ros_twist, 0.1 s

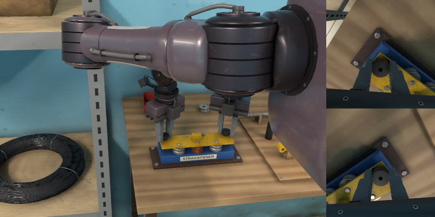R 477 30 76, 0 0 -100, -54 -84 0, 25. L 487 220 75, 0 0 -100, 50 -87 0, 26. Base. Camera -343 430 656, 84 -21 -50, -22 -98 3

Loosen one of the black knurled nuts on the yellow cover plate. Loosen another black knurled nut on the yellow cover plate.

right_twist: {linear: {x: -0.004, y: 0.001, z: 0.001}, angular: {x: 0.01, y: 0.00, z: 2.06}}
right_gripper: {position: 0.000}
left_twist: {linear: {x: 0.000, y: 0.000, z: 0.000}, angular: {x: 0.01, y: 0.00, z: 2.02}}
left_gripper: {position: 0.000}
cmd_vel: {linear: {x: 0.000, y: 0.000}, angular: {z: 0.00}}
